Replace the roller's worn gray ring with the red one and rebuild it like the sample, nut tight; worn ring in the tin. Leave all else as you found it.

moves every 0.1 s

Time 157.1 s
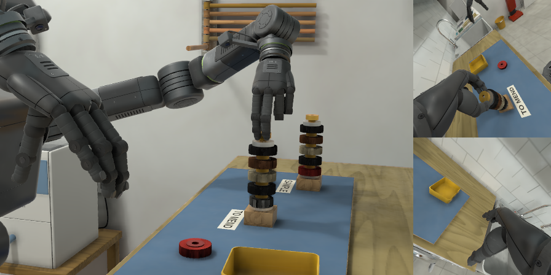C511 R461541395500600500596500473096t515488623i521606624m504606625r487607622l472604602e361509391 L525546507500600500516500599022t515472624i524435625m506434625r490460565l478461559e483531578

L500499502500485500500t503472490i498513496m499513495r500500497
L499498502500475500500t503474491r500500497l501499497
L498498502500462500500i498513496m500514495r500500497e491493530
L498499501500452499500r500500497l500500498
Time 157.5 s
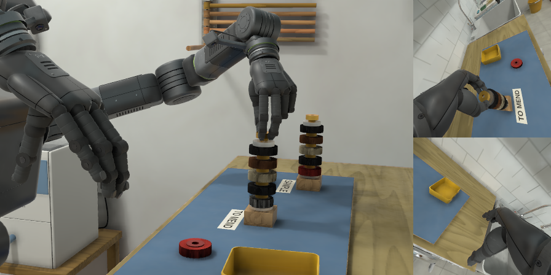C511 R461541395500600500596500473096t515488623i521606624m504606625r487607622l472604602e361509391 L525546507500600501471499596020t515471624i524436625m506435625r490460561l479460555e481530587

L498499501500448500500r500500497l500500498
L499499500499447500500
L500499500499447500500r500499498l500499498
L499499500500445500500e495473480
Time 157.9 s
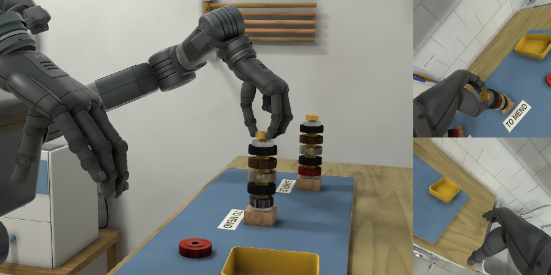C511 R461541395500600500596500473096t515488623i521606624m504606625r487607622l472604602e361509391 L525546507500600500411500546020t514471624i524436625m506435625r491460558l479460553e477522591

L499499500500443500500
L499499500500442500500t504474491r499499498l500499498e497476458
L500499500500441500500
L499499500500442500500e493480443
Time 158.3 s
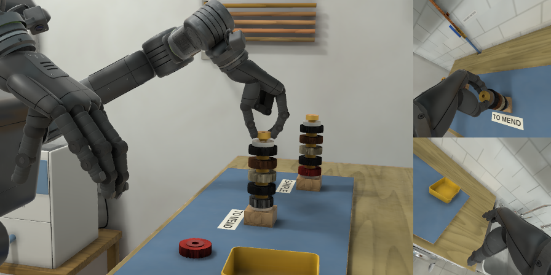C511 R461541394500600500596500473096t515488623i521606624m504606625r487607622l472604602e362509391 L526546506500600500407500462020t515471624i524436625m506435625r490459556l478458551e476512574

L499499501500441501500r500498499e485478440
L499499502500440500500e484487436
L499499501500457500500
L499499501500482500500
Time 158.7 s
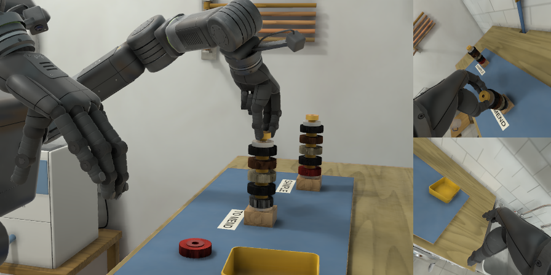C511 R461541394500600500596500473096t515488623i521606624m504606625r487607622l472604602e362509391 L526546506500600500456500410020t515471624i524436625m506435625r490457555l478458551e471506550

hold
L498499502500500500500
hold
L499499500500501500500t503481494i498509497m500509496
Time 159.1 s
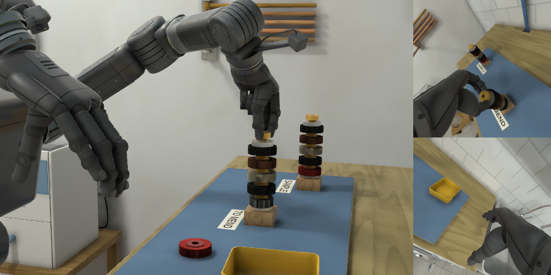C511 R461541395500600500596500473096t515488623i521606624m504606625r487607622l472604602e361508391 L525546507500600500457500410020t515471624i524436625m506435625r490457555l478458551e471507549

L499499501500504500500t501494499i499503499m500503499
L499499501500509500500t500501500i500499500m500499500
L499499502500516500500t499501500i500499500m500499500e498492515
L500499502499525500500t499502500i500498500m500498500
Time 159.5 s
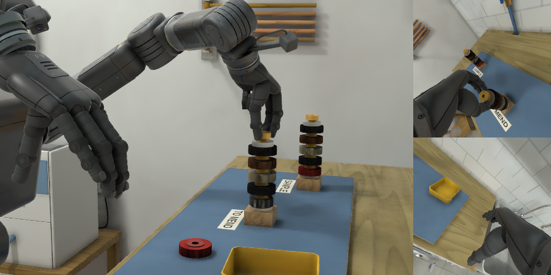C511 R461541395500600500596500473096t515488623i521606624m504606625r487607622l472604602e361508391 L525546506500600500441500419025t516473624i524434625m506433625r490457555l478458551e471505553

L500499502499540500500t499502500i500498500m500498500
L499499502500553500500t500505500i500495500m500495500r500501502l500501501e501497554
L498498502500557500500t500504500m500496500r500502504l500501504
L498498502499559500500m500498500r500502507l501502506e503513556
